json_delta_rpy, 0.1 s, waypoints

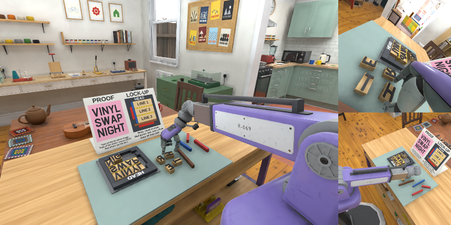R 615 74 48, 0 0 -100, 7 100 0, 28, tips 15 15 122, 15 80 123, 6 36 87, -9 32 78, -18 32 70. Base. Camera -33 394 550, 83 -41 -38, -43 -90 1

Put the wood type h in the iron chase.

{"arm": {"position": {"x": 0.4, "y": 0.3, "z": -14.0}, "rotation": {"roll": 0.2, "pitch": -0.1, "yaw": 0.4}, "index": {"index_x": -0.1, "index_y": 0.0, "index_z": 0.1}, "middle": {"middle_x": -0.1, "middle_y": 0.1, "middle_z": 0.1}, "ring": {"ring_x": 0.0, "ring_y": -0.1, "ring_z": -0.2}, "little": {"little_x": 0.4, "little_y": -0.8, "little_z": -0.6}}, "base": {"forward": 0.6, "left": 0.0, "turn_left": 0.0}}
